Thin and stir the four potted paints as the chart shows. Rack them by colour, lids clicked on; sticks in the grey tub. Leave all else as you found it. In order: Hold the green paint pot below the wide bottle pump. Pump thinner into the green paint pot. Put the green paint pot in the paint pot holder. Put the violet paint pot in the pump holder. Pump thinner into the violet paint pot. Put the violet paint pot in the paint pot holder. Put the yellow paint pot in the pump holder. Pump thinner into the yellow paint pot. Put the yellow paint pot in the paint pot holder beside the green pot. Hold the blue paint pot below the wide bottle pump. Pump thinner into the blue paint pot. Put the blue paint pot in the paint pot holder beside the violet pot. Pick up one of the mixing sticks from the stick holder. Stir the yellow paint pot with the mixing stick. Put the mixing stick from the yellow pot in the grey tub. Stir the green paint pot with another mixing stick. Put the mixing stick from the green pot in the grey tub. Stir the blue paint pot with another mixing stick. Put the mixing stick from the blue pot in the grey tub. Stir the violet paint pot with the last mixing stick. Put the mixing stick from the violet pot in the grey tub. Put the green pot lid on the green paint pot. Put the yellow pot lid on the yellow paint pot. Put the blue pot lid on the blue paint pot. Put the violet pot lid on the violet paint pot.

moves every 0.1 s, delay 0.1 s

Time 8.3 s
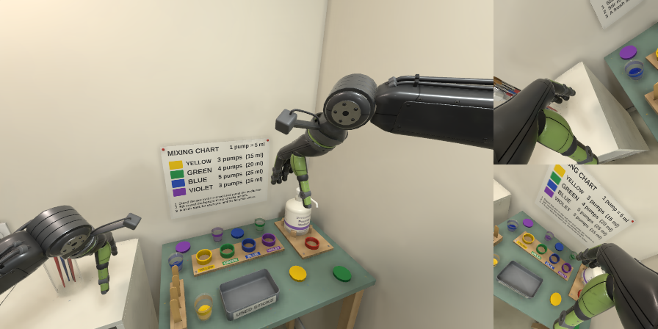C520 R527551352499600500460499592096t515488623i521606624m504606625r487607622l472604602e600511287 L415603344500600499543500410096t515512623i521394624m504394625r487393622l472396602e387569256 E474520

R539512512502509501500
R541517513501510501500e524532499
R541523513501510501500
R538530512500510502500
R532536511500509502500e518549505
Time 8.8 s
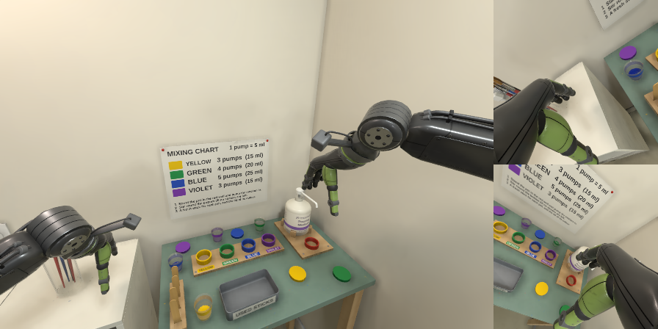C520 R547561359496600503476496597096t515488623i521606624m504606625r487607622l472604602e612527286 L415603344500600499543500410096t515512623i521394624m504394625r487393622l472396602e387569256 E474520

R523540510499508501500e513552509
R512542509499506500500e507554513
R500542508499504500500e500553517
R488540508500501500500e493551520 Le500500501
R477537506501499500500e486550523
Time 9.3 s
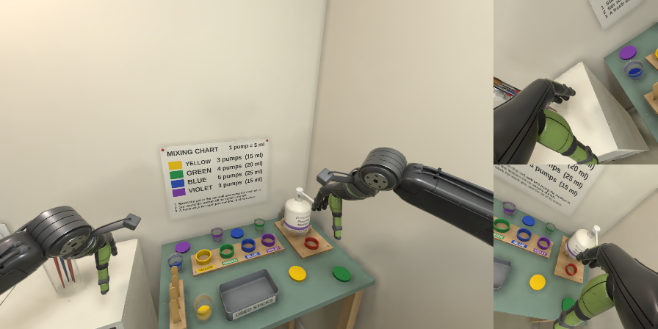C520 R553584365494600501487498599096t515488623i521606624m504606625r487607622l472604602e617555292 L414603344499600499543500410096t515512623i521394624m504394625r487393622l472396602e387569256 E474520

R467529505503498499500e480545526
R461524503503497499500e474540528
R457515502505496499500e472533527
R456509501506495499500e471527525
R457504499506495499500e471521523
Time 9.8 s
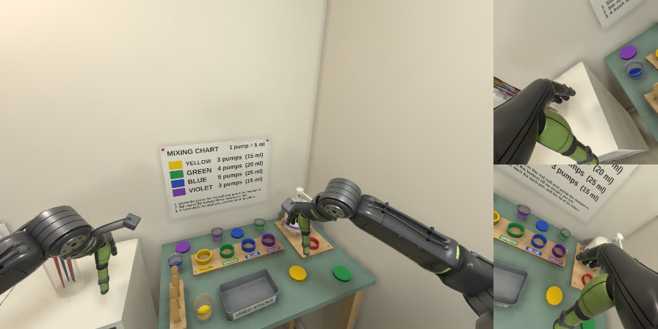C520 R534597368495600507481492598096t515488623i521606624m504606625r487607622l472604602e606577305 L415603344499600499543500410096t515512623i521394624m504394625r487393622l472396602e387569256 E474520

R461501497505495499500e473515520
R468498497505496500500e478510515
R475497497504497500500e482507512
R483497497503498500500
R491498497
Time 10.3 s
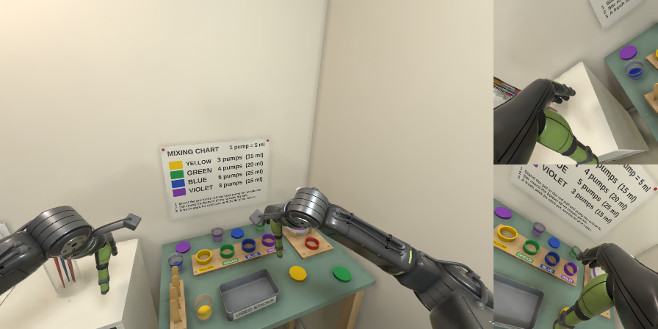C520 R517597368495599515474484595096t515488623i521606624m504606625r487607622l472604602e594585314 L415603344499600499543500410096t515512623i521394624m504394625r487393622l472396602e387569256 E474520

hold
hold
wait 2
R499498498
R499497497
hold
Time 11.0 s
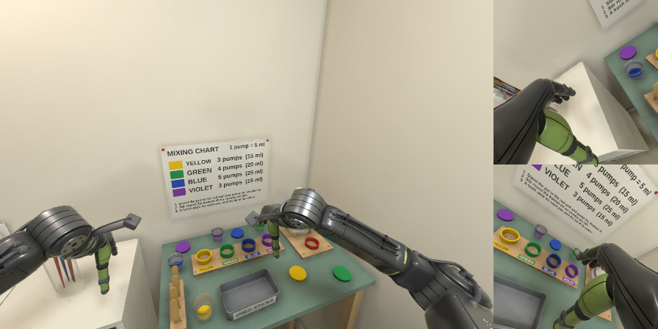C520 R516597367495599516474483595096t515488623i521606624m504606625r487607622l472604602e592585315 L415603344499600499543500410096t515512623i521394624m504394625r487393622l472396602e387569256 E474520

hold
R500499499
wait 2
Le505513504
Le508525504
Le511527506
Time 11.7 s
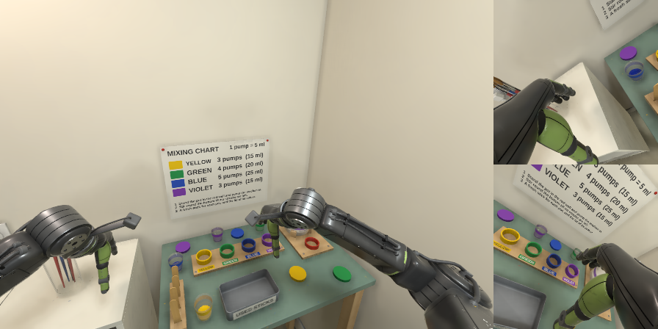C520 R515597367495599516474483595096t515488623i521606624m504606625r487607622l472604602e592585315 L415603344500600500543500410096t515512623i521394624m504394625r487393622l472396602e388571256 E474520

Le512526505
Le513524506
L500499498500500501500e514523506
Le511515505
hold
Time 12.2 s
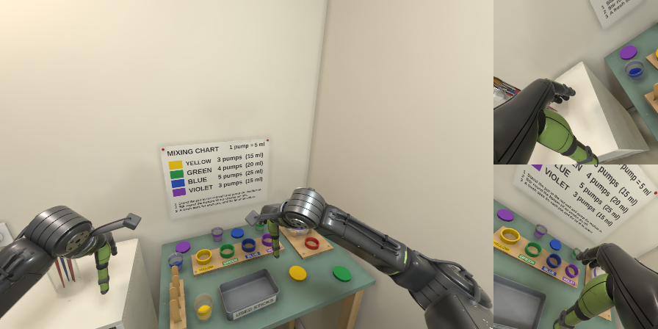C520 R516597367495599516474483595096t515488623i521606624m504606625r487607622l472604602e592585315 L415603344499600499544500410096t515512623i521394624m504394625r487393622l472396602e394585258 E474520

L499499499
hold
hold
E501501
E514513
E541536
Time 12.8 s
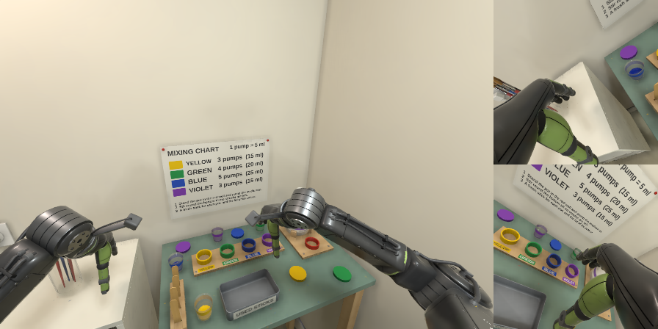C520 R516597367495599516474483595096t515488623i521606624m504606625r487607622l472604602e592585315 L415603345499600499543500410096t515512623i521394624m504394625r487393622l472396602e395586259 E474520

E571563
E589579
E586576
E562554
hold
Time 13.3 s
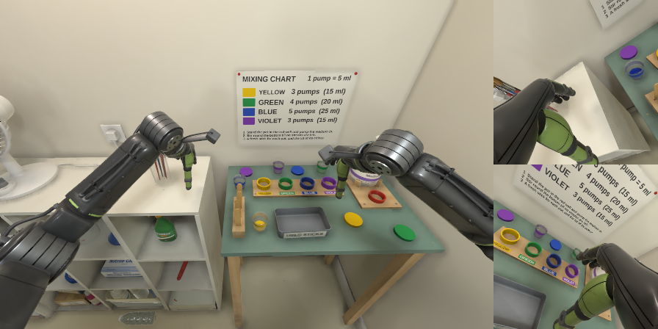C539 R566590354501599517510483598096t515488623i521606624m504606625r487607622l472604602e618578278 L464595370499600500508500400096t515512623i521394624m504394625r487393622l472396602e414579298 E496539

hold
hold
hold
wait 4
Li501500500m501500500r500516501l500505502
Li502500500r500543492l502529507
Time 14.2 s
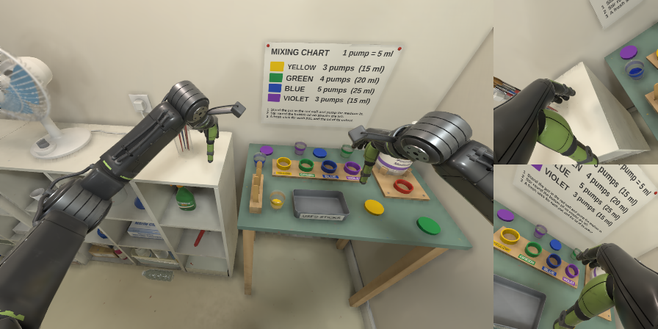C543 R575588350503599517518483597096t515488623i521606624m504606625r487607622l472604602e621577270 L475594373499600500500500400096t515512623i521394624m504394625r487393622l472396602e419578305 E500543

Li502500500m502500500r502562465l506558491
Lr503547448l507558463
Ll505531455
Lr501503481l501506468
hold
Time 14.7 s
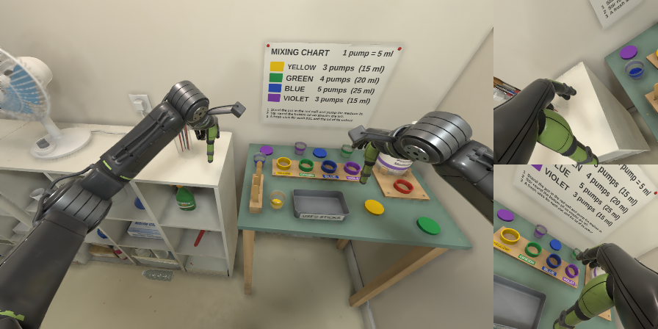C543 R575588350503599517518483597096t515488623i521606624m504606625r487607622l472604602e621577270 L475594373499600500500500400096t515512623i523394624m506394625r490461574l479463573e419578305 E500543

Lr500499496l500500495
Ll500500498
Ri501500500m501500500r500484501l500495502 Lr500500498
Ri502500500r500456492l502471507 Lr500500499
Ri502500500m502500500r502438465l506442491
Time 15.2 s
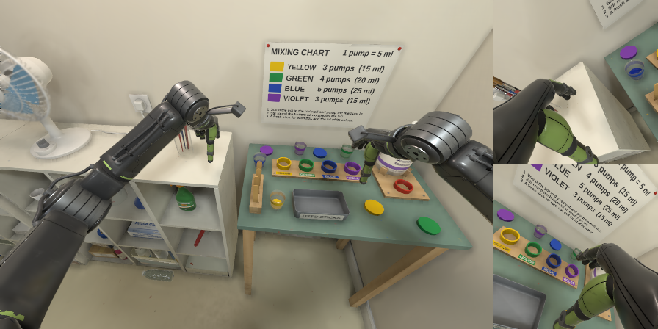C543 R575588350503599517518483597096t515488623i521606624m504606625r488603622l472603603e621577270 L475594373499600500500500400096t515512623i523394624m506394625r490460567l479461560e419578305 E500543

Rr503454448l507442463
Rl505469455
Rl501494468
hold
Rt500503501i500496501m500496500r500500496l500500495 L499499498t500497501i501504501m500504500
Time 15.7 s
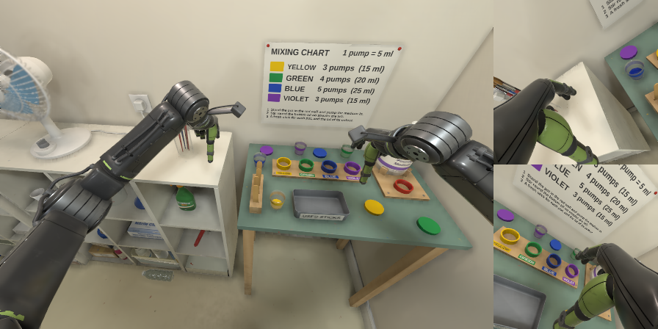C543 R575588350503599517518483597096t515488623i523606624m506606625r490540571l479539564e621577270 L475594373499600500500500400096t515512623i523394624m506394625r490460566l479461560e419578305 E500543

R495498501t500505501i500492501m500495500l500500498 L498499493t500488501i500508501m500512500
R490497504m500495500 L497499485t500489501i500507501
R480496510501499500500t500506501i501495500m500495500 L496499472t500495500i500505500m500505500
R471494517t500506500i501495500m500495500 L495500461t500499500i500501500m500501500
R463493522502499499500i500495500m500495500 L495500464t500490501i500506501m500506500r500500498l500500499
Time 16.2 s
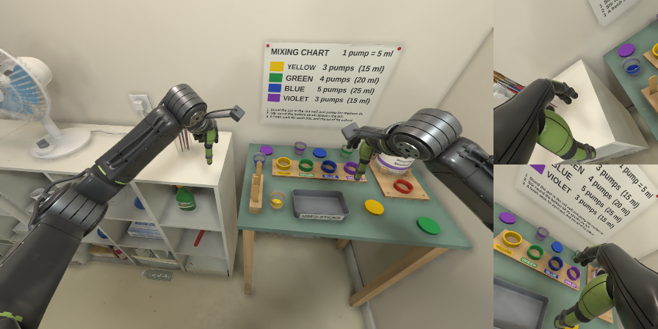C543 R571588352502599517517483597090t515494624i523597625m506600625r490540567l479539560e618578274 L474594367499600500500500400082t515501624i523403626m506405625r490460566l479461560e416579303 E500543

R458493524t500504500i500495500m500495500 L496500475t500497500i500501500m500501500r499500500l501500500
R456493526t500505500i500495500m500495500 L498499486t500491500i500504500m500504500r500500499l500500499
R456492526502499500500t500505500i500495500m500495500 Lt500505499i500499499m500498500r500500501l500500501
R456492526t500505500i500495500m500495500
R456492526502499500500t500505500i500495500m500495500
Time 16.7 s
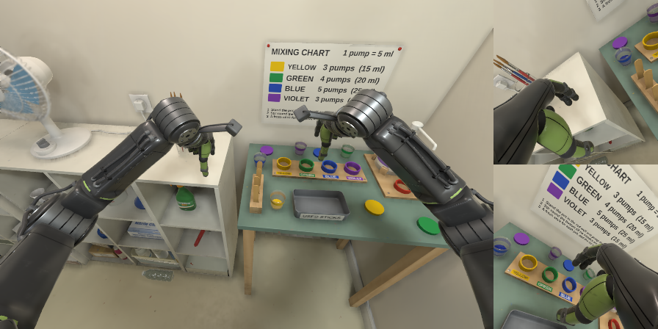C543 R550584366503598519515480597073t515502624i524589625m506592625r490540567l479539560e600579294 L473594356499600500500500400072t515495625i523407626m506408625r490460565l478461559e413582300 E500543

R456492525502499500500t500505500i500495500m500495500 Lt500502500
R456492525502499500500t500505500i500495500m500495500e461488522
R456492526502499500500t500505500i500495500m500495500e460486520
R457492526503500500500t500504500i500495500m500495500e458486517
R457493525t500504500i500495500m500495500
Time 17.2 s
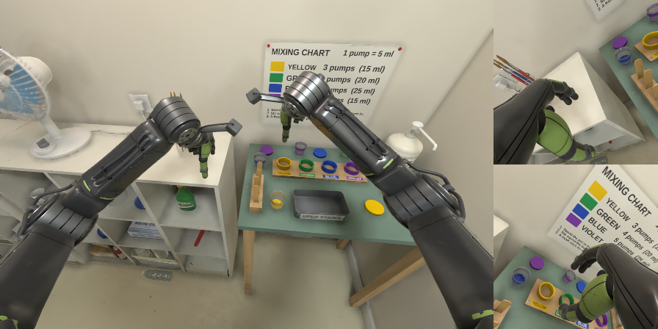C543 R526580380504598522514478597058t515509624i524581625m506584625r490540567l479539560e578574307 L473594355499600500500500400079t515500624i523406625m506406625r490460566l478461560e413582300 E500543

R457493526502499500500t500504500i500495500m500495500
R460494524502499500500t500504500i500495500m500495500
R465494521502499500500t500504500i500495500m500495500
R474495515t500504500i500495500m500495500
R485496509502499501500t500504500i500495500m500495500
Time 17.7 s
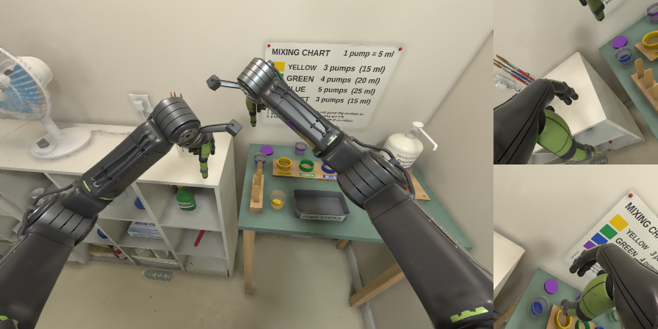C543 R504577394504597524512475596044t515515624i524573625m506576625r490540567l479539560e555565312 L473594355499600500500500400079t515500624i523406625m506406625r490460566l478461560e413582300 E500543

R494497504t500504500i500495500m500495500
Rt500504500i500495500m500495500
R502499499t500505500i500495500m500495500
Rt500505500i500495500m500495500
Rt500505500i500495500m501495500
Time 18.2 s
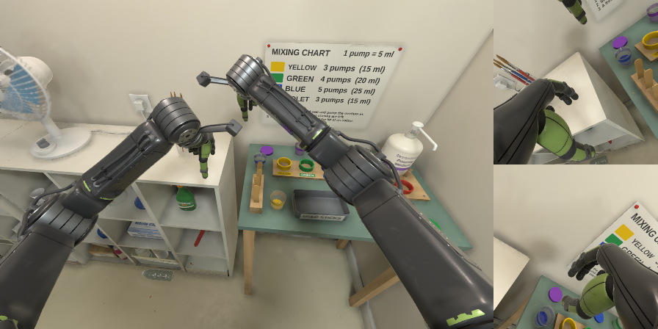C543 R500576397504597526512474596030t515521624i524565625m506568625r490540567l479539560e550563312 L473594355499600500500500400079t515500624i523406625m506406625r490460566l478461560e413582300 E500543

Rt500505500i500495500m501495500
Rt500505500i500495500m500495500
R503499499t500505500i500495500m500495500 L501498498
Rt499505500m500495500
Rt499505500m500495500 L501498498
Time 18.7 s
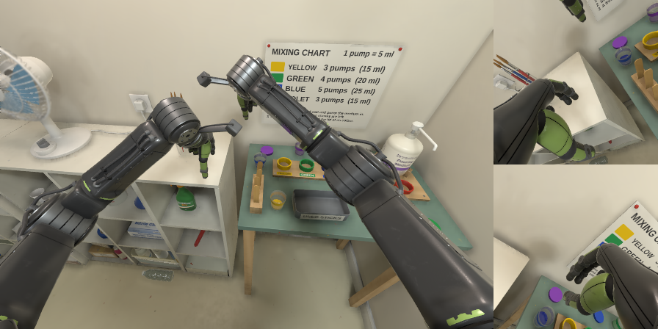C543 R500577397504597526512474596014t516529625i524557626m506560625r490540567l479539560e551563312 L473594355499600500500500400079t515500624i523406625m506406625r490460566l478461560e413582300 E500543

Rt500505500
Rt500505500
Rt500503499i500499499m500498499 B500498498
Rt501508497i499496498m500496498r500501498l500500499 B502491492
Rt500502500i500501500m500501500r500501499l501500500 B505479483
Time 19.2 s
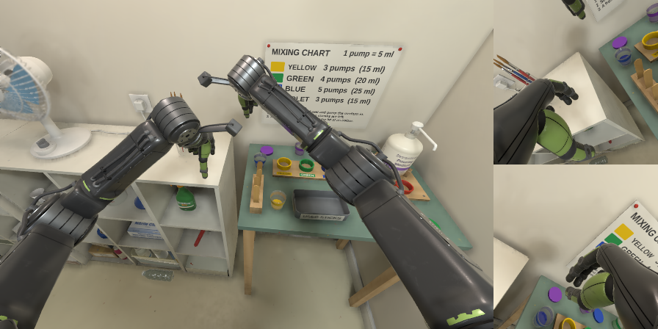C543 R500577397504597526512474596004t515536624i524555625m506555625r490540567l479539560e551564312 L473594355499600500500500400079t515500624i523406625m506406625r490460566l478461560e413582300 E500543

Ri500502501m500502501 B508467473
Rm500502501l500500501 B510456463
B511447455
B512442451
B513438449
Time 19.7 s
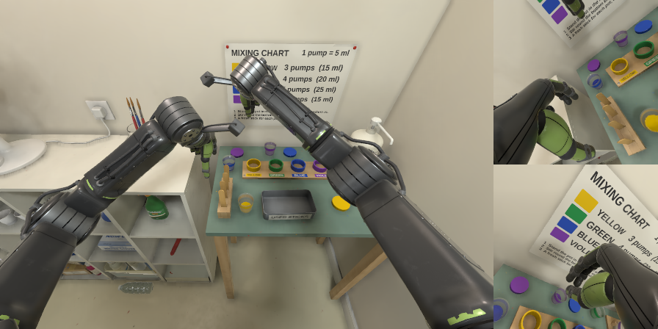C543 R502577397504597526512474596002t515538624i523556625m506555625r490541566l479539560e553564312 L474594355499600500500500400079t515500624i523406625m506406625r490460566l478461560e415582300 E500543

B512439449
B511442451
B511447455
B510454461
B508463469
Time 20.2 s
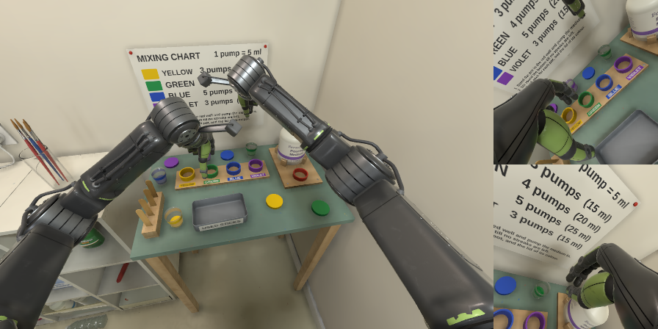C543 R500577396503597526512474596002t515538624i523556625m506555625r490541566l478539560e550564312 L473594355499600500500500400079t515500624i523406625m506406625r490460566l478461560e412582299 E500543

B506475479
B503488490
hold
hold
hold
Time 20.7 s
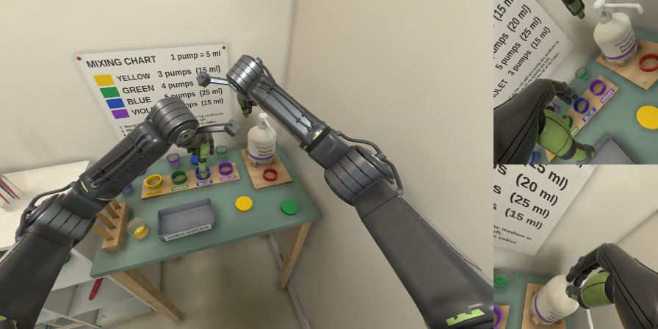C543 R499577396503597526512474596002t515538624i523556625m506555625r490541566l478539560e549563312 L472594355499600500500500400079t515500624i523406625m506406625r490460566l478461560e411582299 E500543

hold
hold
hold
hold
hold
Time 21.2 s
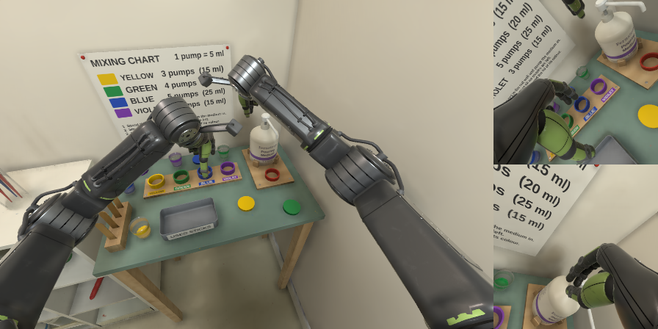C543 R500577397503597526512474596002t515538624i523556625m506555625r490541566l478539560e550564312 L473594355499600500500500400079t515500624i523406625m506406625r490460566l478461560e413582300 E500543

hold
R503499505
R507499513
R514499524e495481502
R521499532e495473502
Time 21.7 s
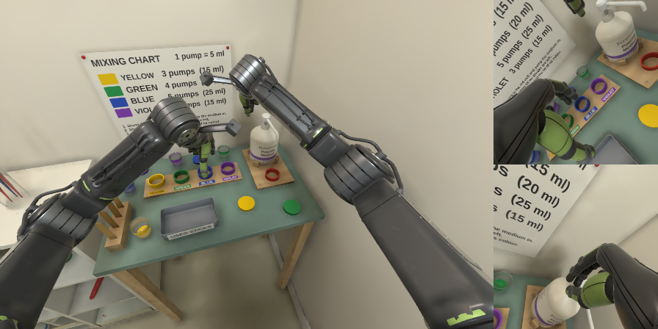C543 R501577400504597526512474596002t515538624i523556625m506555625r490541566l478539560e550562313 L473594355499600500500500400079t515500624i523406625m506406625r490460566l478461560e413582300 E500543

R532498529500501501500e502479500
R538498519
R534497507501501500500
R522498499501501500500
R511499496
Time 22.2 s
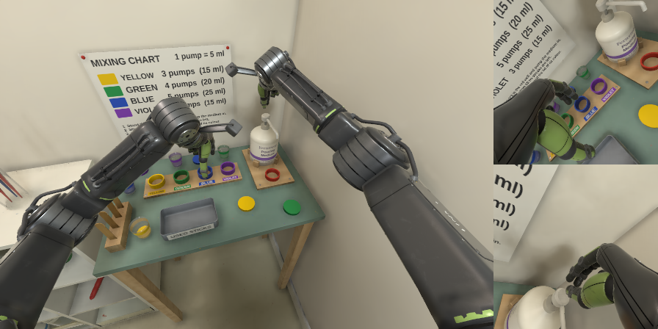C543 R516576412504597525513475596002t515538624i523556625m506555625r490541566l478539560e553555313 L473594355499600500500500400079t515500624i523406625m506406625r490460566l478461560e413582300 E500543

hold
hold
hold
hold
hold
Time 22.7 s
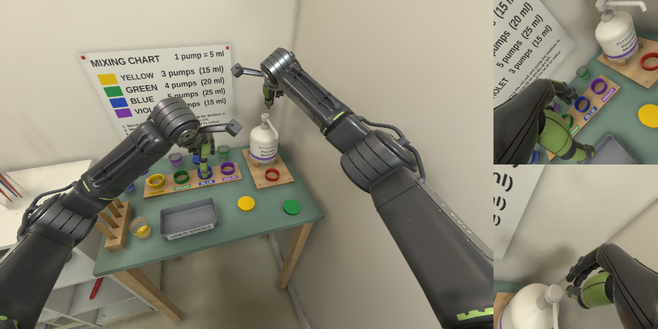C543 R519577412504597526513474596002t515538624i523556625m506555625r490541566l478539560e556556313 L473594355499600500500500400079t515500624i523406625m506406625r490460566l478461560e413582300 E500543

hold
R500498498
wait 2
R501499498
hold
L501500501500499500500
L502502505501498499500
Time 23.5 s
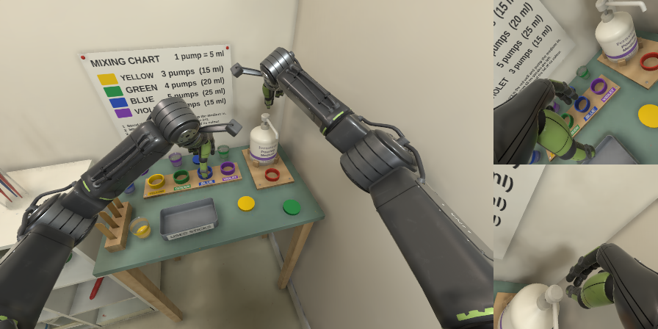C543 R518576412504597526513474596002t515538624i523556625m506555625r490541566l478539560e556556313 L473594355499600500500500400079t515500624i523406625m506406625r490460566l478461560e413582300 E500543

L503505513502495497500
L504510523502492494500
L505513531503489492500
L505515536504487491500
L504515539505486491500
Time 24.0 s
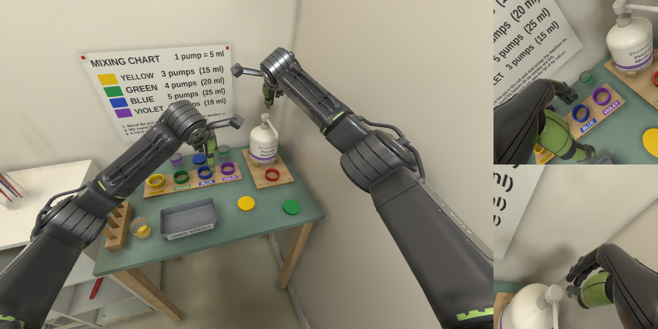C543 R518576412504597526513474596002t515538624i523556625m506555625r490541566l478539560e556556313 L475599367508600504514502401079t515500624i523406625m506406625r490460566l478461560e417585300 E500543

L502514541505485490500
L501513542505485490500
L500511542505485490500
L499510542505485490500e522494509
L498509543505485490500
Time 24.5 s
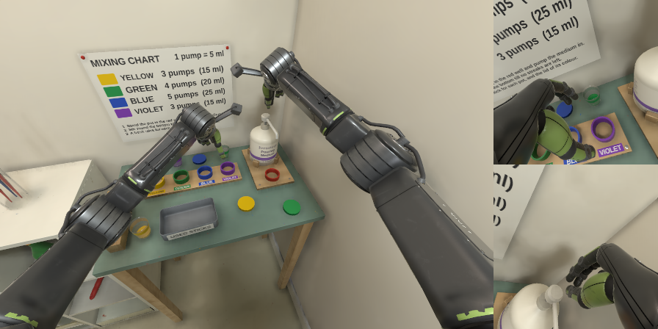C543 R518576411504597526513474596002t515538624i523556625m506555625r490541566l478539560e556556313 L476607390523596515541504409079t515500624i523406625m506406625r490460566l478461560e427587303 E500543

L497509543505485490500
L497511541505485490500
L497512535505486491500
L498513528505487492500
L498512519504489494500
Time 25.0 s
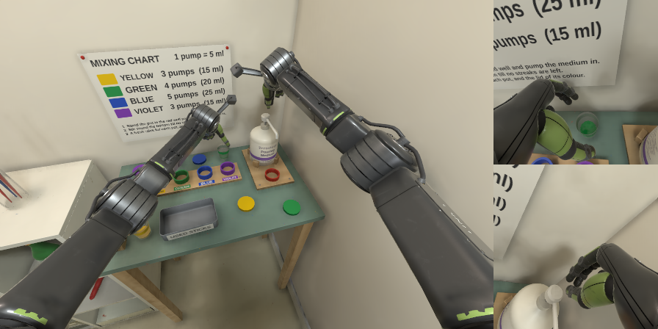C543 R518577411504597526513474596002t515538624i523556625m506555625r490541566l478539560e556556313 L475614412534590529563501422079t515500624i523406625m506406625r490460566l478461560e441581307 E500543

L499510509503493496500
L499505502502496498500
L499502499501498499500
hold
L500498498
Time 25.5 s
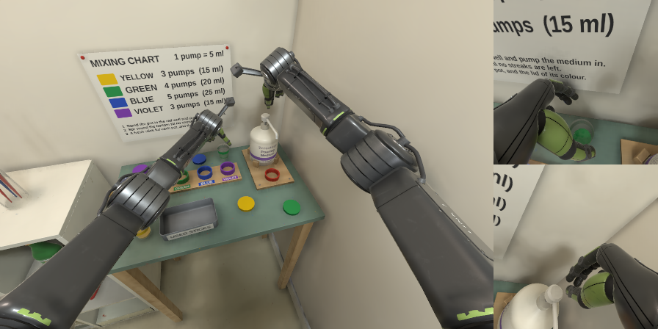C543 R518576411504597526513474596002t515538624i523556625m506555625r490541566l478539560e556556313 L475618416536587535570500429079t515500624i523406625m506406625r490460566l478461560e448578309 E500543

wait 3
L500498497
hold
L499498497
hold
hold
L500504497t500494500i500506500m500505500
